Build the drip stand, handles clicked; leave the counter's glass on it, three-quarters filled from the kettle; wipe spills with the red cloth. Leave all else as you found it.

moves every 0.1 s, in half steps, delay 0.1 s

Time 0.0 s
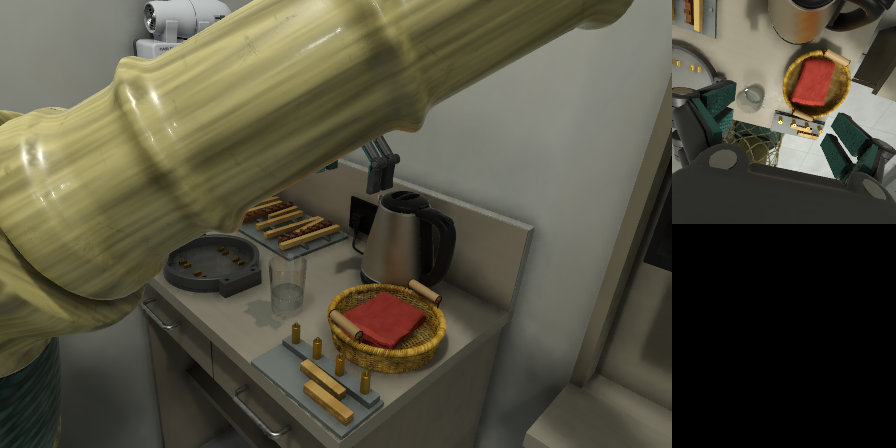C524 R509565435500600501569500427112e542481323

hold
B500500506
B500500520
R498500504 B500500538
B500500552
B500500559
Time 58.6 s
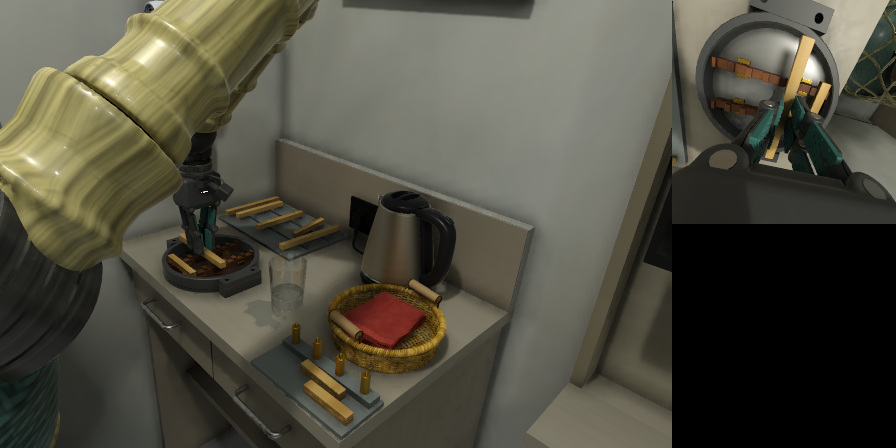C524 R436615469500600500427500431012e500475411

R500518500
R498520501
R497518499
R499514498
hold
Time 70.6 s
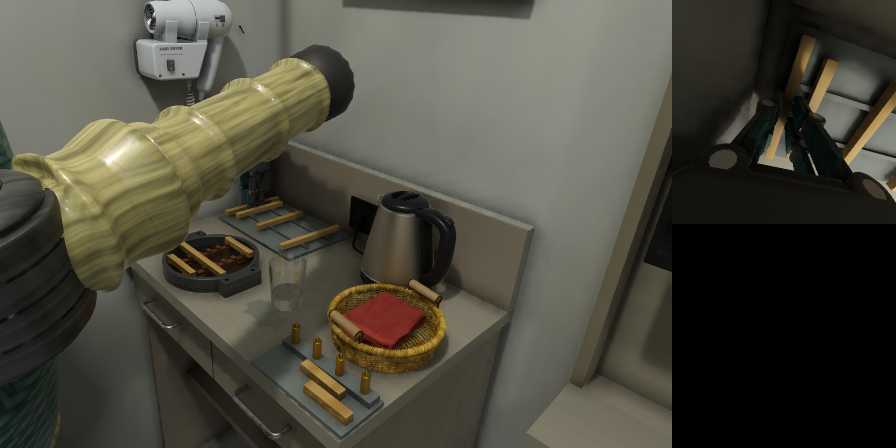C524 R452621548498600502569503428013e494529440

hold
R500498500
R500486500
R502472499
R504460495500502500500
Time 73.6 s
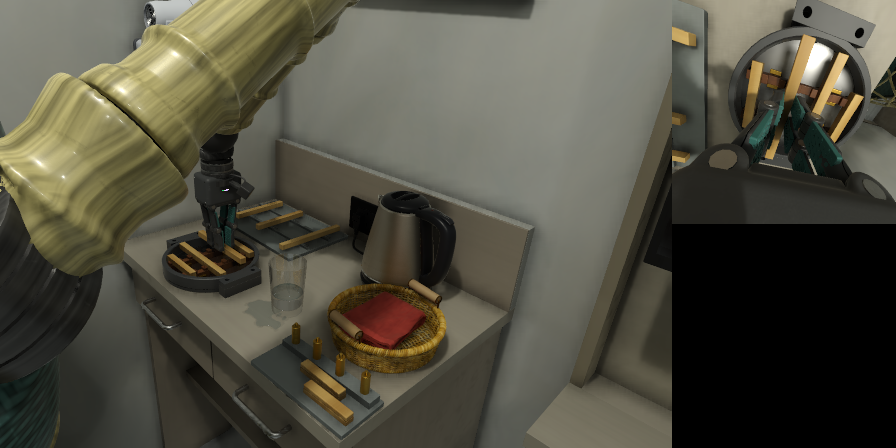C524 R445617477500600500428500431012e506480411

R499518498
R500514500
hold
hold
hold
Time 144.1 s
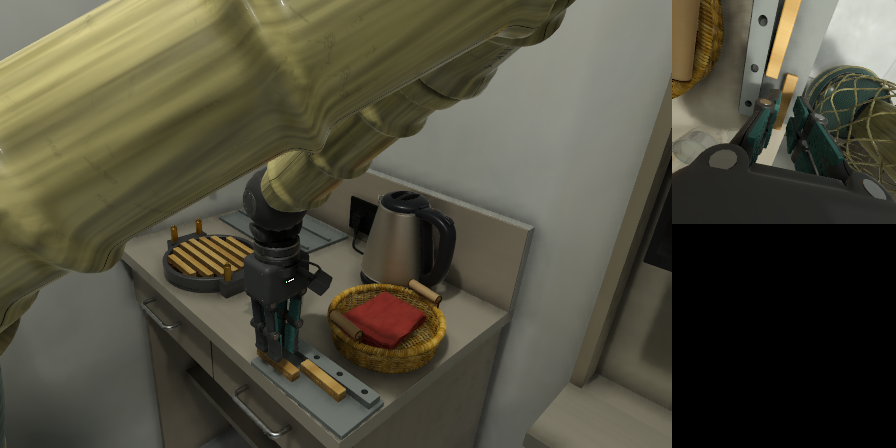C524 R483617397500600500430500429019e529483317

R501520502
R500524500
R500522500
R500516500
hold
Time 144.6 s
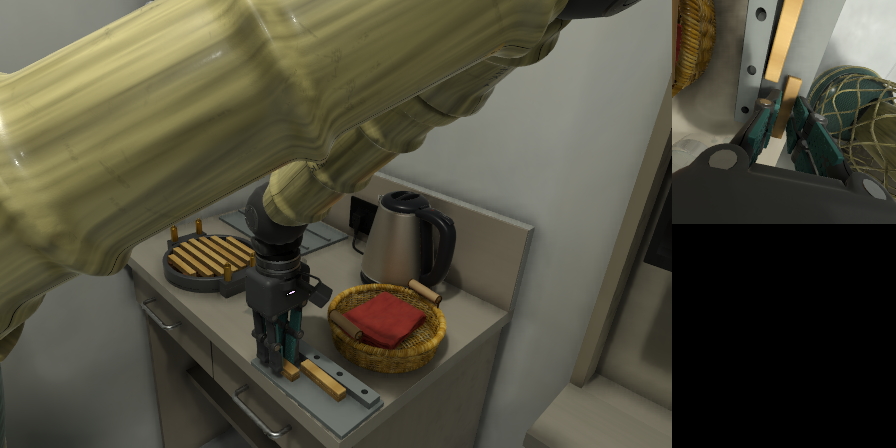C524 R483623397500600500429500429019e530486320

R497502499500502500481
hold
R500500500500500500500
hold
R500498500
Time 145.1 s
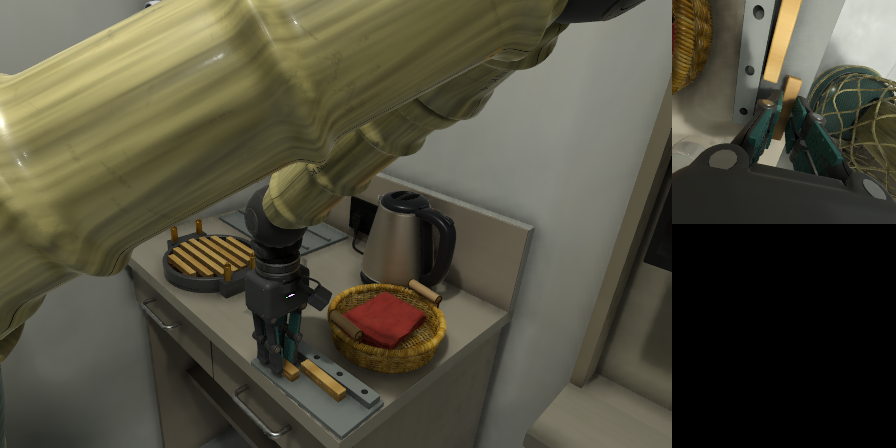C524 R483623397500600500429500430015e530486320

R498488501
R498474504500498500500
R492456513500494500500
R485440527500488500500
R471430554500478500500
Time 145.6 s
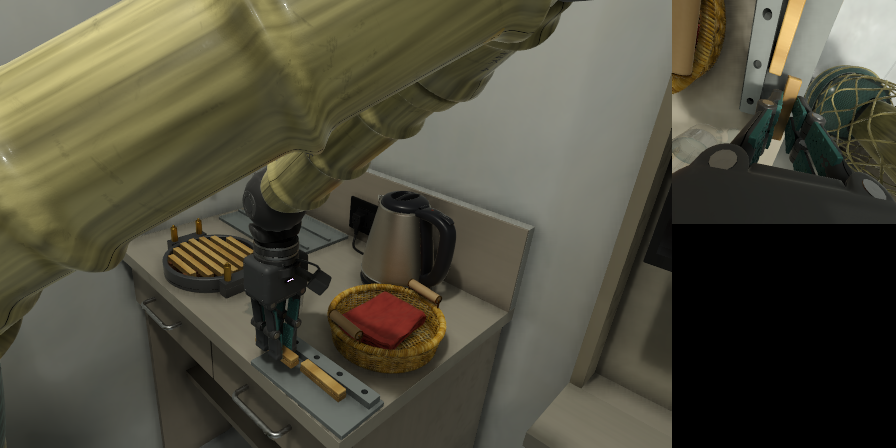C524 R481614400500600500433500426015e528482318

R457428575498468501500
R450432587498462501500
R449438593500460500500
R447458597501458502500
R442480603501454502500
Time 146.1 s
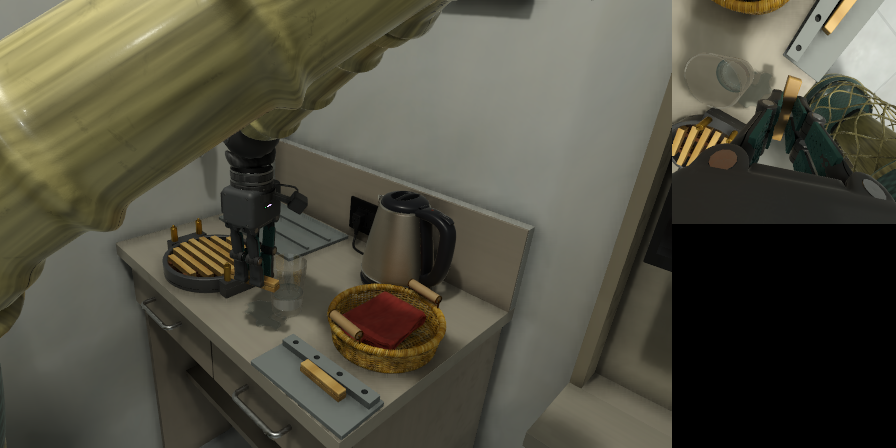C524 R468597423500600499463499407015e521479335

R441500608501452502500
R441510608503452501500
R438514608503452501500
R438518608503454501500
R441520608502452499500
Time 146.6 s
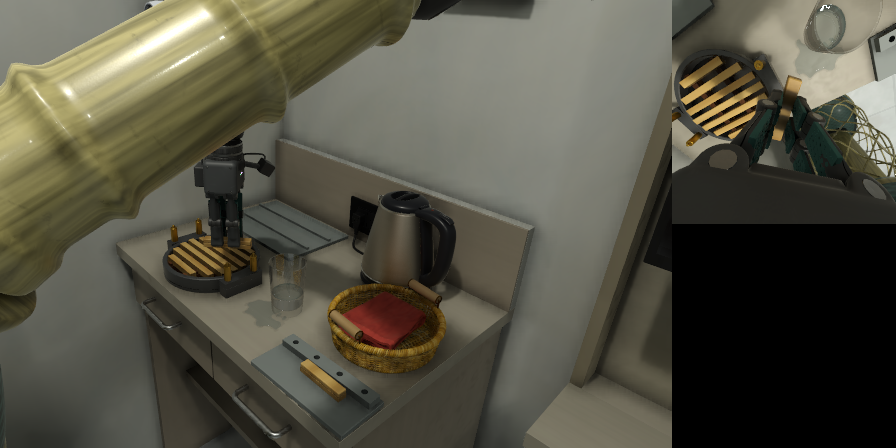C524 R451599452500600499507499400015e513491363

R441520608502452499500e452548596
R441518608503452501500e447548592
R440516607503452501500
R441512605503454501500
R443510602503456501500
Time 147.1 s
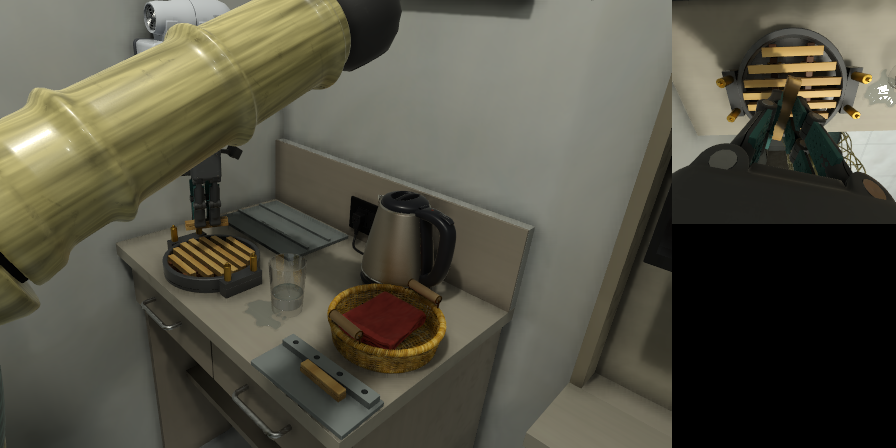C524 R435603482500600499550499414015e498505388

R452506586502462499500
R465504565502472499500
R481508540503482501500
R494514516503492501500
R501510504
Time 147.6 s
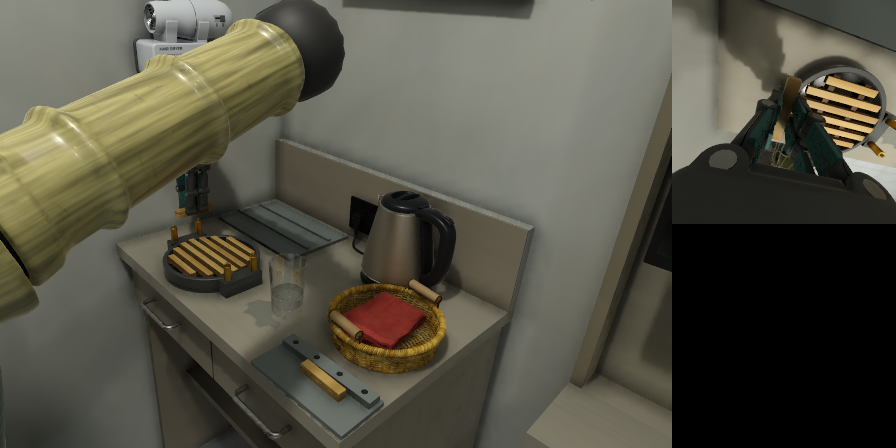C524 R427605497500600500569500428015e488514400

hold
hold
hold
hold
R500500500
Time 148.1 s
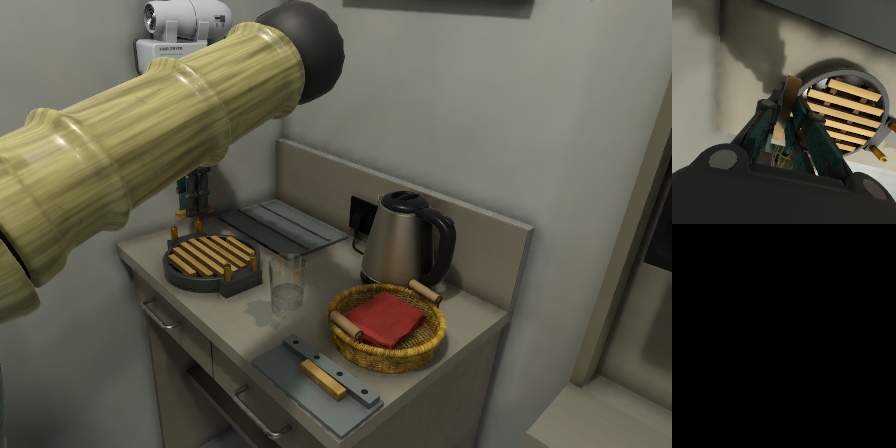C524 R427605497500600500569500428015e488514400

R496500498
R492502491
R487502485
R483504478e498486497
R484508480
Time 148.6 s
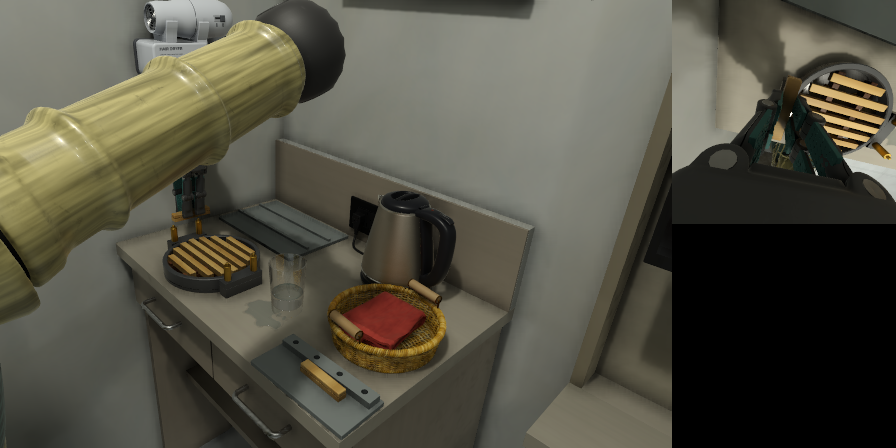C524 R424606494500600500569500427015e488513399

R490514490
R496518498
R500516500
R500508500
hold
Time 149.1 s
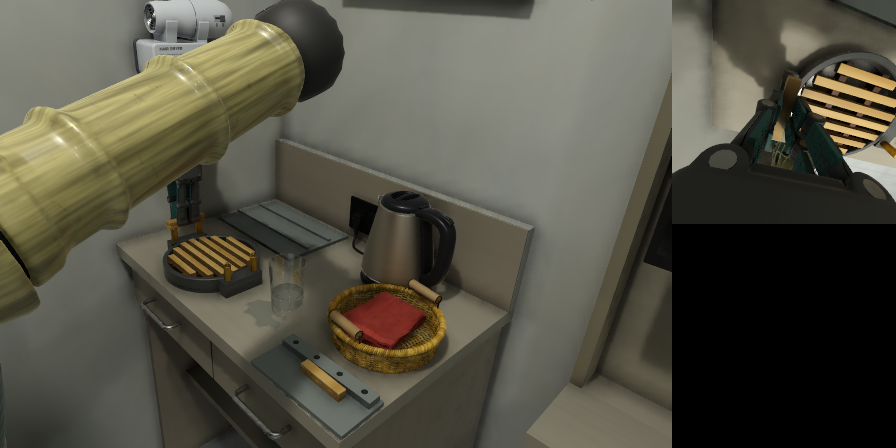C524 R423609493500600500569500427015e488513399

R501506502
hold
hold
R501500502
R501496502
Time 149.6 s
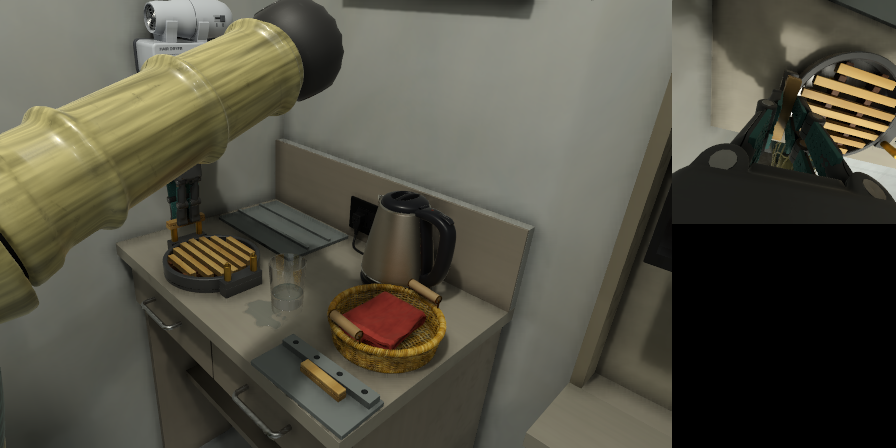C524 R423609493500600500569500427015e488513399

hold
hold
R500500500500500500500
hold
hold
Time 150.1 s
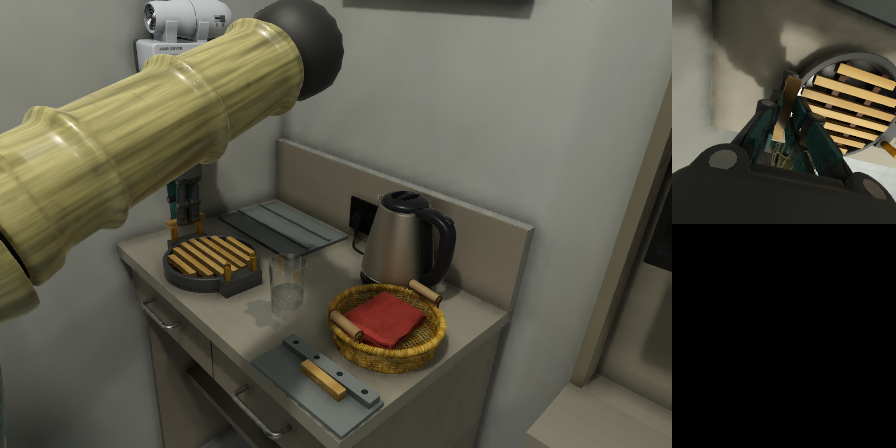C524 R423609493500600500569500427015e488513399

hold
R500500500500500500510
R500500500500500500507
hold
hold
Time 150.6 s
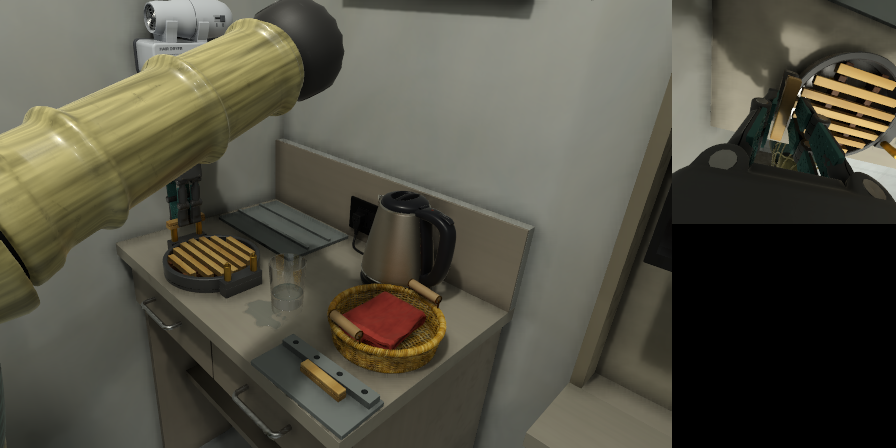C524 R423609493500600500569500427022e488513399

R500494500
R500480500
R503472498500502500497
R509474489500504500500
R520482472500512500500
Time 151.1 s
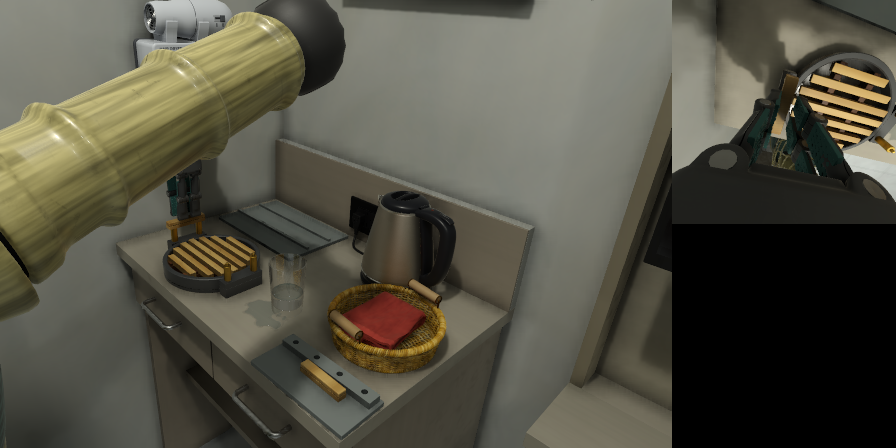C524 R424604492500600500568500426019e489511398

R537492448498522501500
R554496427498532501500
R567494411500538500500e563456426
R573490402500542500500e563450416
R576488398498544501500e562450410
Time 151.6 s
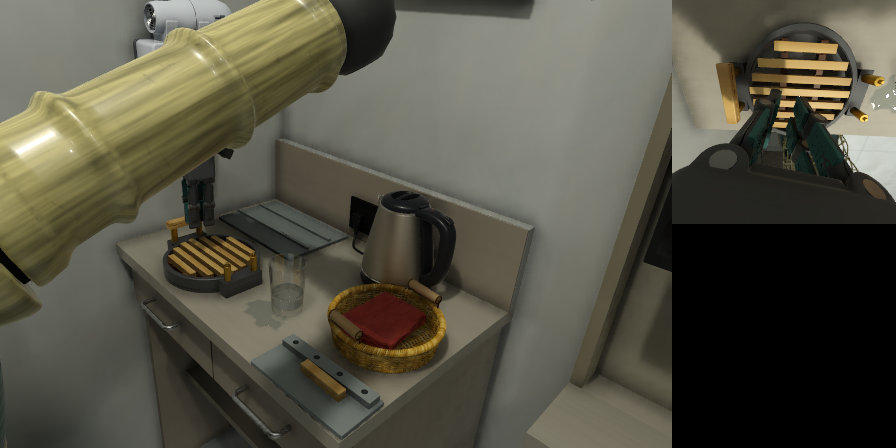C524 R439602471500600501542501409019e504500381

R574486399498544501500
R576486398497544499500
R576486398497544499500
R574486399497544499500
R576490398497544499500
